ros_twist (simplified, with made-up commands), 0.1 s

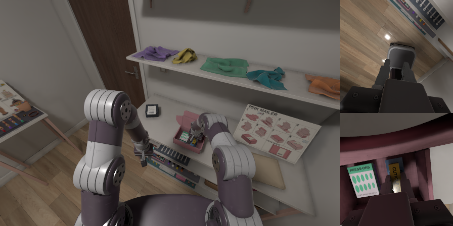R 561 -205 51, 20 -12 -97, -48 -88 2, 21. L 362 129 168, 4 0 -100, 0 -100 0, 30. Base. Camera 26 -2 858, 72 -1 -70, -1 -100 0

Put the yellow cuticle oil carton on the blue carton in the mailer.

right_twist: {linear: {x: -0.005, y: 0.010, z: -0.053}, angular: {x: 0.00, y: 0.00, z: 0.00}}
right_gripper: {position: 0.017}
left_twist: {linear: {x: 0.000, y: 0.000, z: 0.000}, angular: {x: 0.00, y: 0.00, z: 0.00}}
left_gripper: {position: 0.030}
cmd_vel: {linear: {x: 0.000, y: 0.000}, angular: {z: 0.00}}
